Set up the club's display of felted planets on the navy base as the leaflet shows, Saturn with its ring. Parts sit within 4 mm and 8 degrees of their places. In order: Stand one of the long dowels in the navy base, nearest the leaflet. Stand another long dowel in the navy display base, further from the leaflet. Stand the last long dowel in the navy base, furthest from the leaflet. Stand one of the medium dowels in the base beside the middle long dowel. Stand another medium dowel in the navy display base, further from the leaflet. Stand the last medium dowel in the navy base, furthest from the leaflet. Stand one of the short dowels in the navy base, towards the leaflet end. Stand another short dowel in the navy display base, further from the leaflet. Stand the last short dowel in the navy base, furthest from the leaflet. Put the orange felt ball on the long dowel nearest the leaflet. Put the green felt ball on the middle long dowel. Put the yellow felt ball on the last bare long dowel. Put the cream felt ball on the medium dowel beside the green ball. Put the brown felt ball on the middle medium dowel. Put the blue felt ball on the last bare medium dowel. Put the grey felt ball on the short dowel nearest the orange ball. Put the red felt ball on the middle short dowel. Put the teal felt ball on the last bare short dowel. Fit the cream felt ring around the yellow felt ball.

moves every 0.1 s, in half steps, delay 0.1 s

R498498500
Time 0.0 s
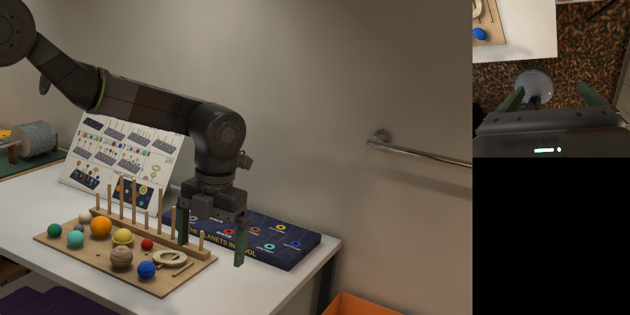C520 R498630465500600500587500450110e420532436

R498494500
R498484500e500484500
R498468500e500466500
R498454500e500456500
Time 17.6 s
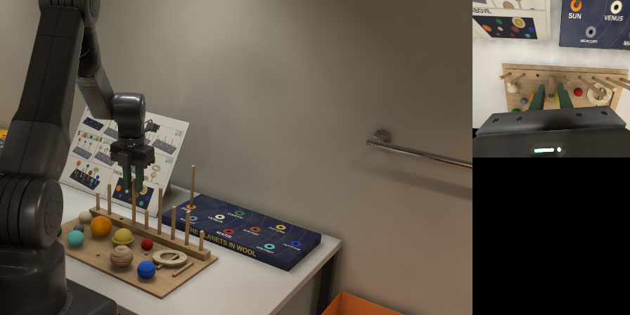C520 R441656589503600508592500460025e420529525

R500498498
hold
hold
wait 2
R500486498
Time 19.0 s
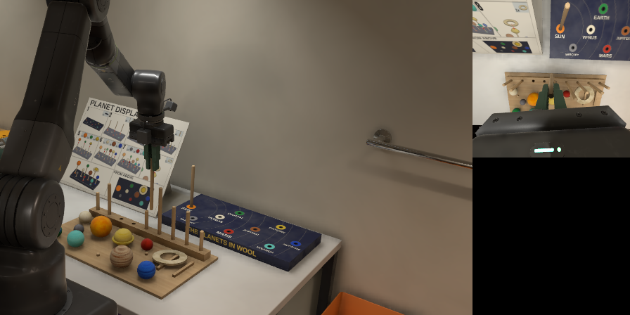C520 R458642596503600508590500457009e430528524

R605500538500508498500
R605500538500510500500
R605500538502510500500
R605500538502510498500
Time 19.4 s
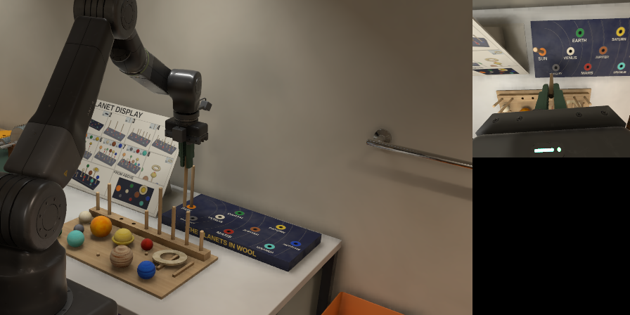C520 R477642604504600507588500452009e438535529

R605500538500508498500
R603502537500508500500
R597506535502506500500
R580514529
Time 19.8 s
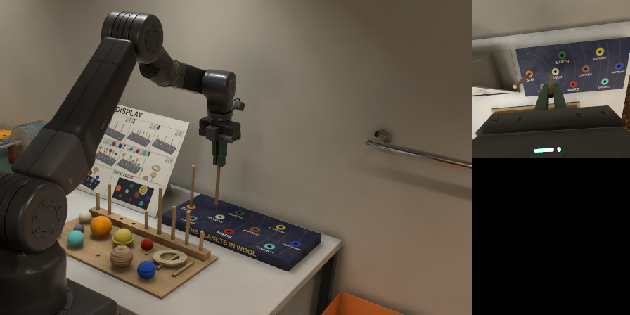C520 R499642613504600507584500446009e450548536

R562520523500502498500
R540524515
R520524508
R506514500
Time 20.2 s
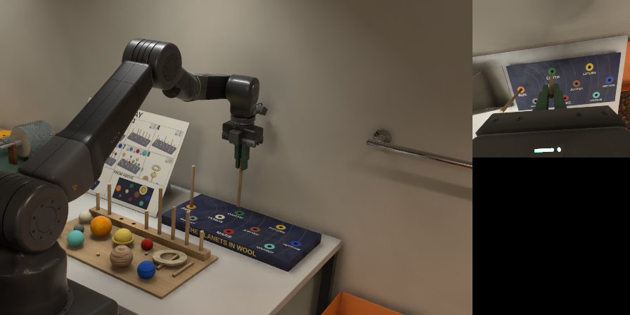C520 R513647618505600507584500445009e459562542

R500502498502500500500
hold
hold
R500500498
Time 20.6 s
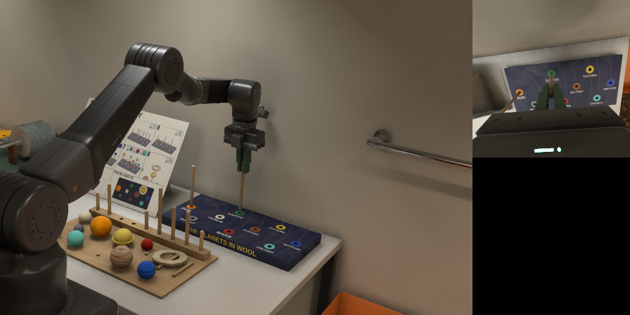C520 R514648619505600508584500445009e459563542

R500504498
R500506498
R498508498
R498510498
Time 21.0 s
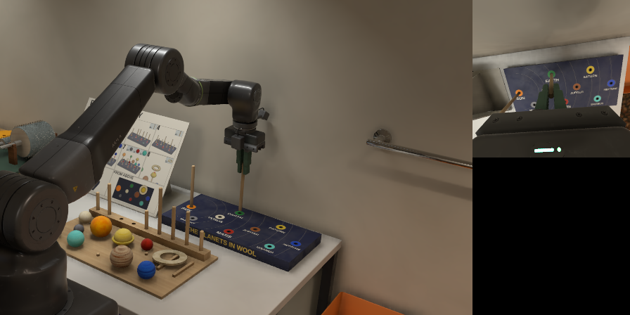C520 R514650619505600507584500445009e459563542

R498512498
R500510498
R500510498
R500510498
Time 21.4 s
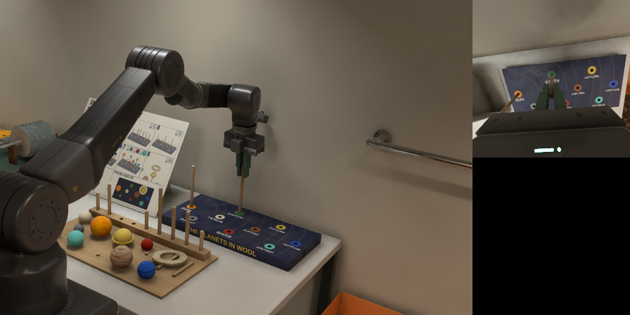C520 R514652619505600507584500445009e460564543

R498510498
R498508498
R498510498
R500510498
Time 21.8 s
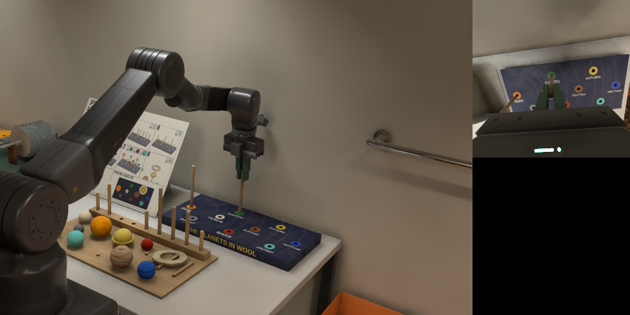C520 R514655619505600507584500445009e460565543

R500510498
R500506498
R498504498
hold
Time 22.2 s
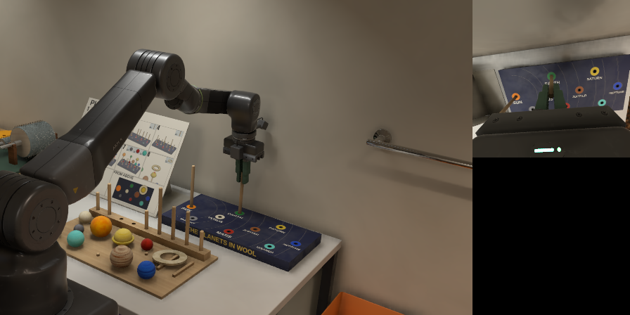C520 R514657619505600507584500445009e460567544

hold
R500498498500500500513
hold
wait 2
R498492498
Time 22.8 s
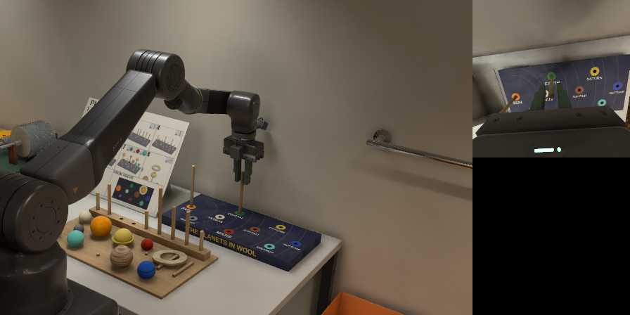C520 R514657619505600507584500445022e460567544

R498480498
R498460498
R498438498
R482430484500500500503
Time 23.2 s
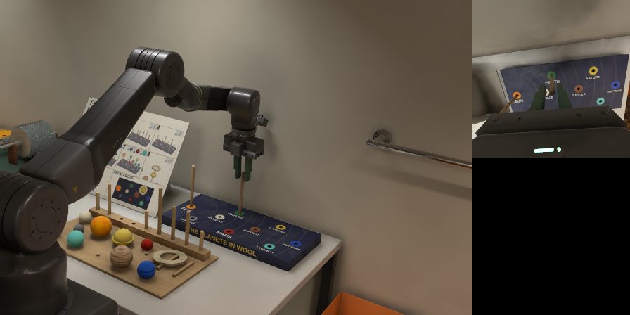C520 R514653619505600507584500445022e459565543

R451442461500498500500
R423460441500496500500
R411476433500494500500
R409488429500494500500
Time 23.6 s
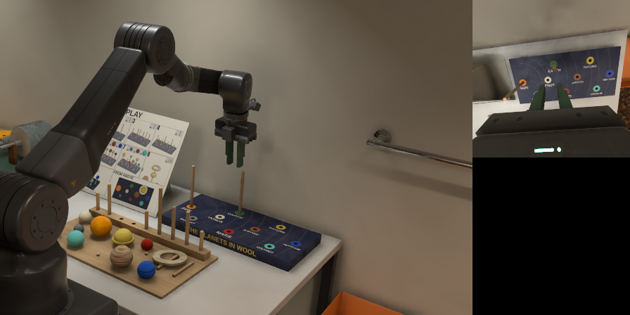C520 R505641612505600508584500446025e453549536

R409492429498494500500
R409490429498494500500
R409490429500492502500
R409492429500492502500
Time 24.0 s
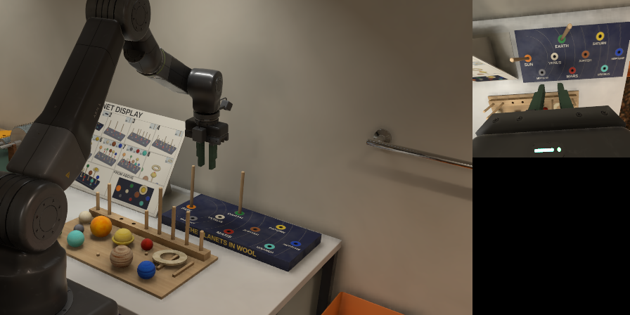C520 R486639597505600508587499450025e442532525

R411494431498494500500
R417502437498496500500
R431512447
R451520461500498502500
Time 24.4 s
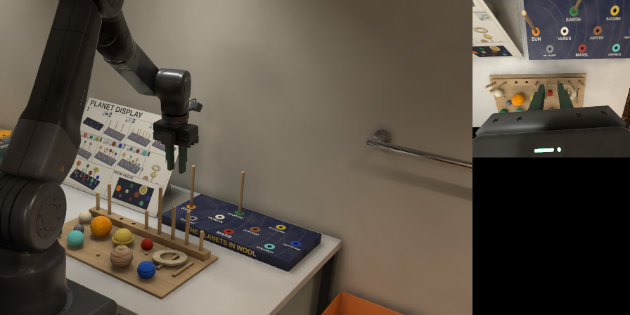C520 R467639583505600508589499454025e432522514

R474524478
R488520490
R496510494
hold
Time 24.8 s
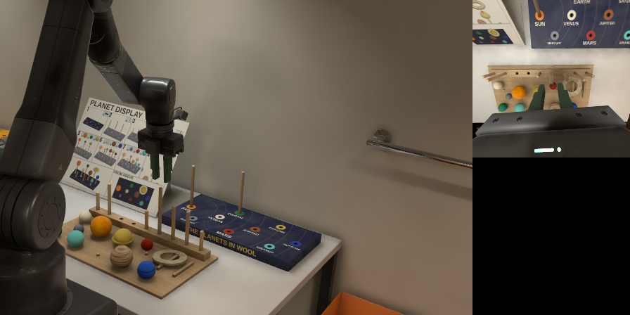C520 R460643578504600508589500455025e429520513

hold
hold
R500514498
R500532498
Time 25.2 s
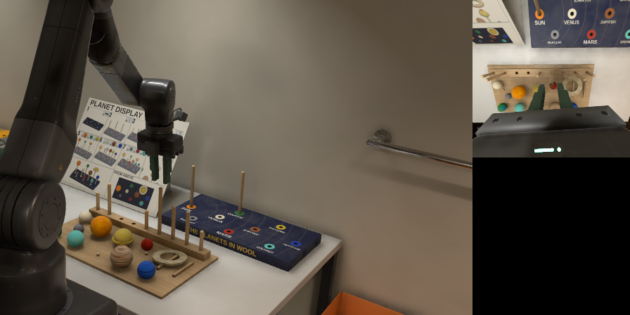C520 R460644577504600508589500455025e429520513

R500546498
R500550498
R500542498
R500528498
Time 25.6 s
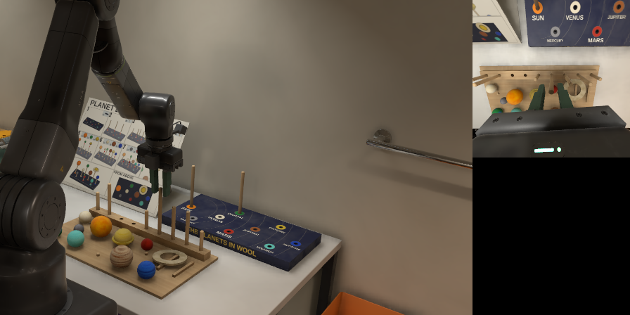C520 R460654578504600508589500455025e431524518

R498512498
hold
R500498496
R502498496500500500475
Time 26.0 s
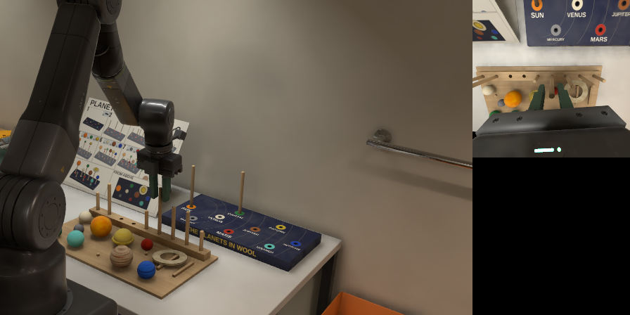C520 R460656578504600508589500455025e431526521

hold
hold
hold
hold
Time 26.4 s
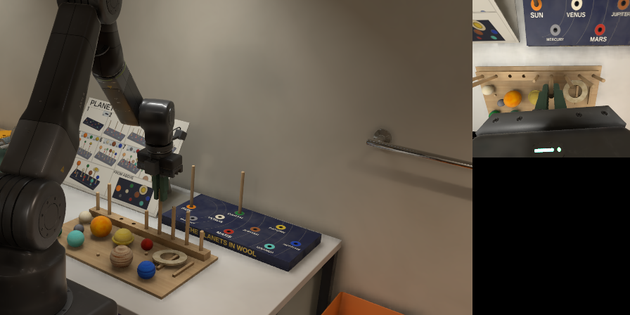C520 R460656577504600508589500455009e431526521

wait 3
R498486498
R500472498
R500450498
R508438500
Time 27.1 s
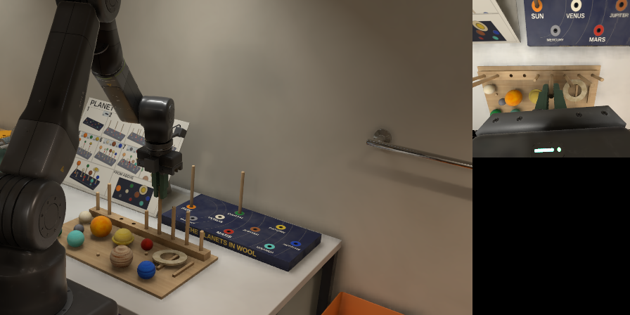C520 R460654577504600508589500455009e431525519

R538444509500502500500
R574460519
R598478525500504500500
R604490526500506500500
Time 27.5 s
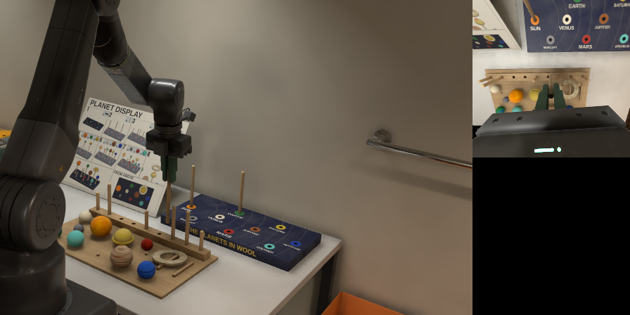C520 R468643580504600508589500454009e433522515

R604498526500508498500
R604498524500508498500
R604498524502508498500
R604500526502508500500
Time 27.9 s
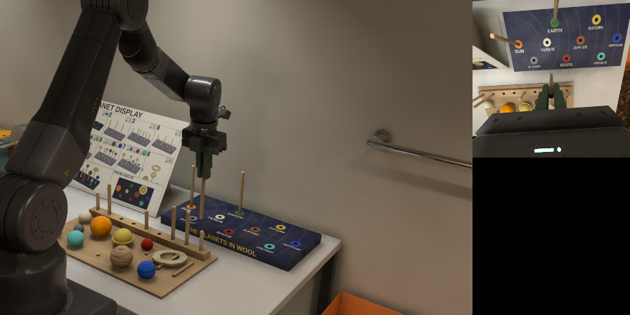C520 R490642586504600507586500450009e445529520

R604500526500508500500
R604500526500508498500
R604500526500508498500
R602502525502508500500
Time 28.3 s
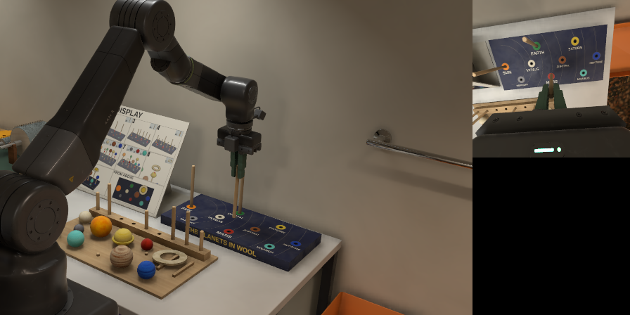C520 R513642592504600507583500445009e457539526

R600504525502506500500
R594508525500506498500
R578514521500504498500
R560520515
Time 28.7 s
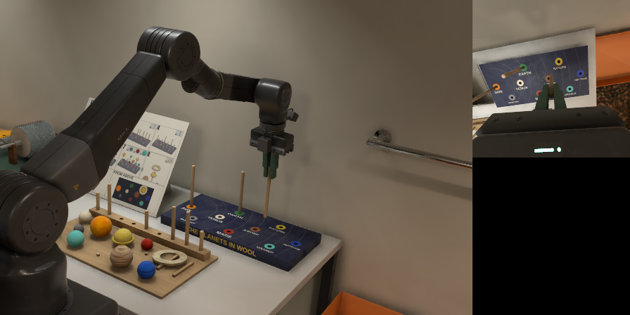C520 R534643598505600506580500441009e470555531

R538522507
R518522504
R504514502
hold
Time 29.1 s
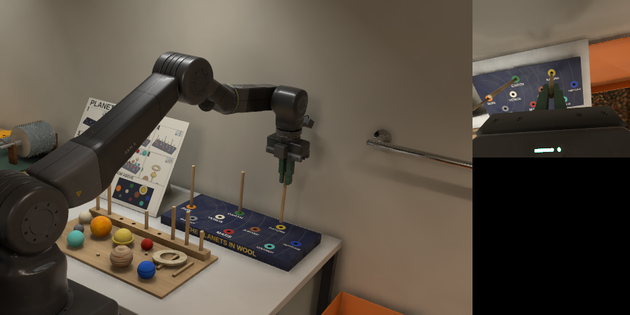C520 R544648600505600507580500440009e476566534

R498498498
hold
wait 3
R496498500
hold
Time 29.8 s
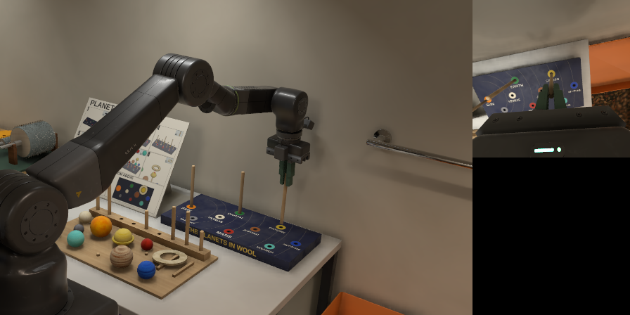C520 R544649600505600507580500440009e476566534

hold
hold
R500500498
R500506498
R500510498
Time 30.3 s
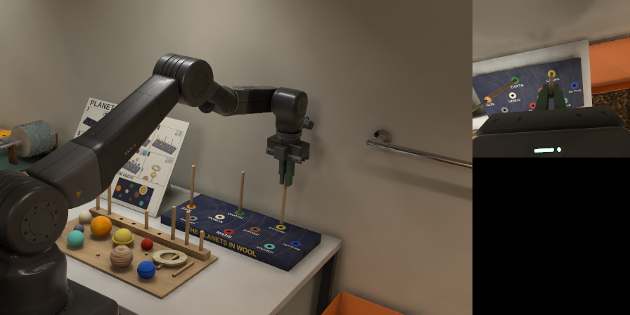C520 R544649601505600507580500440009e476567534

R498510498
R498508498
R498510498
R498510498
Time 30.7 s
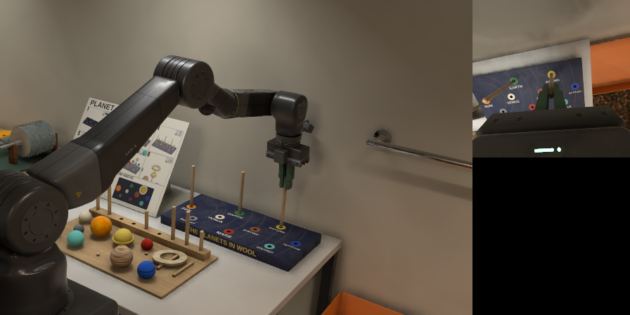C520 R544651600505600507580500440009e476567535

R498510498
R498508498
R498510498
R498510498
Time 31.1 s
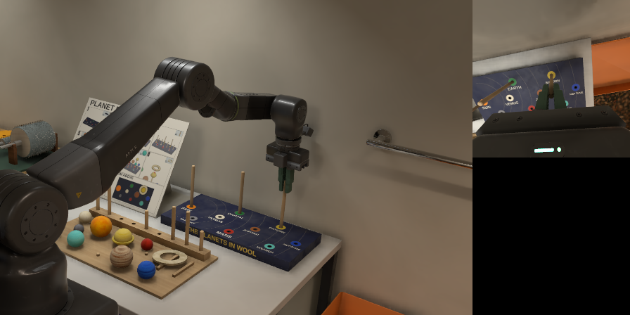C520 R544654600505600507580500440009e476568535

R498510498
R498510498
R498508498
R498504498
